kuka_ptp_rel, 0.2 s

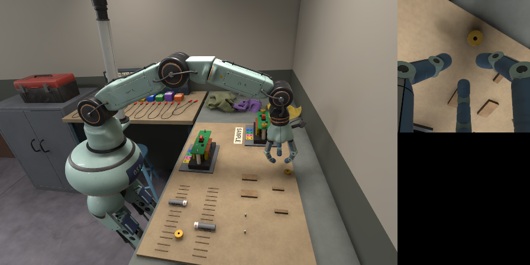R joints 1 55 49 1 64 91, 685 -6 936, 9 1 -100, -4 -100 -1, 36, tips 0 -26 147, 22 13 147, -22 13 147. Torso joints 288. Base. Camera 570 -714 1455, -22 84 -50, 97 20 -9

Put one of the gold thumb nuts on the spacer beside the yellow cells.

PTP_REL {A1 0.28, A2 7.40, A3 -12.79, A4 -0.10, A5 5.14, A6 -0.21}
